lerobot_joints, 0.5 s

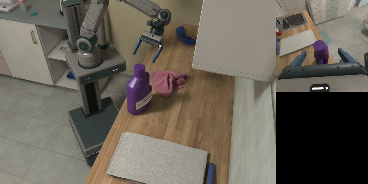R joints -50 20 -15 90 -45 85 111, 529 157 316, 34 -70 -63, -90 -43 -1, 110. Torso joints 548. Camera 1472 -362 1092, -64 33 -69, 46 89 -1
{"j1.pos": -49.9, "j2.pos": 19.7, "j3.pos": -14.8, "j4.pos": 90.0, "j5.pos": -45.5, "j6.pos": 84.7, "j7.pos": 110.5, "grip.pos": 100, "t1.pos": 548.0}

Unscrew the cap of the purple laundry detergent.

{"j1.pos": -46.3, "j2.pos": 21.4, "j3.pos": -16.2, "j4.pos": 93.3, "j5.pos": -46.5, "j6.pos": 77.7, "j7.pos": 111.1, "grip.pos": 100, "t1.pos": 548.0}
